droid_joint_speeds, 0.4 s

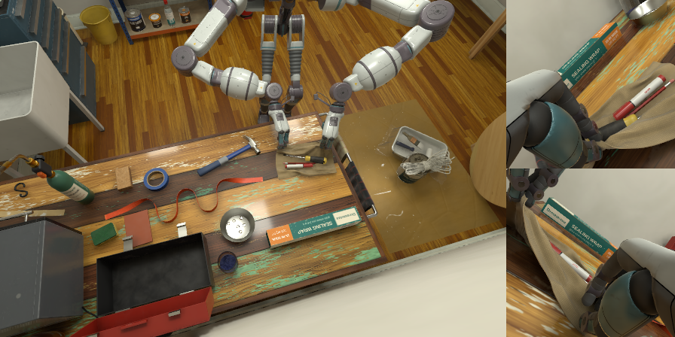R joints 93 44 -91 119 0 -69 83, 729 -64 27, 42 -1 -91, 89 17 42, 10, tips 22 44 153, 30 74 154, 6 74 154. L joints -48 135 58 113 36 -50 85, 773 131 86, 15 0 -99, -97 18 -15, 0, tips 22 -45 154, 30 -63 155, 6 -58 153. Torso joints 388. Base. Camera 1442 -218 1192, -44 1 -90, 1 100 0

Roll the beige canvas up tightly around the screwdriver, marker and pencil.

[-0.03, 0.06, 0.00, 0.08, -0.03, -0.02, 0.01, 0.84, -0.001, -0.005, 0.000, 0.000, 0.000, 0.000, 0.000, 0.000, 0.000, -0.17, -0.12, 0.02, 0.25, -0.60, -0.21, 0.32, 1.00, 0.000, 0.000, 0.000, 0.000, 0.000, 0.000, 0.000, 0.000, 0.000, 0.000, 0.000, 0.000, 0.000]
